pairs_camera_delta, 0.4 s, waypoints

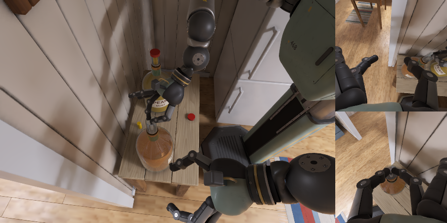R -53 21 565, -57 76 31, -64 -65 40, 1, tips 0 -11 144, 23 102 130, 0 8 146, -23 102 130. L 16 156 355, -82 25 52, 7 -85 53, 60, tips 0 40 145, 23 -102 129, 0 -38 146, -23 -103 129. Base. Camera 888, 0 -53 -85

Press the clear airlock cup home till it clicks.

R: position x=-10 y=-50 z=-4 rotation rx=-0.6 ry=+0.5 rz=+0.3 grip=+24 thumb thumb_x=+0 thumb_y=-9 thumb_z=+3 index index_x=+0 index_y=+0 index_z=+1 middle middle_x=+0 middle_y=+14 middle_z=+2 ring ring_x=+0 ring_y=+0 ring_z=+1 | L: position x=+2 y=-1 z=-1 rotation rx=-0.1 ry=-0.1 rz=+0.0 grip=+1 thumb thumb_x=+0 thumb_y=+1 thumb_z=+1 index index_x=+0 index_y=+0 index_z=+0 middle middle_x=+0 middle_y=+0 middle_z=+0 ring ring_x=+0 ring_y=+1 ring_z=+0 | base forward=+0 left=+0 turn_left=+0.0
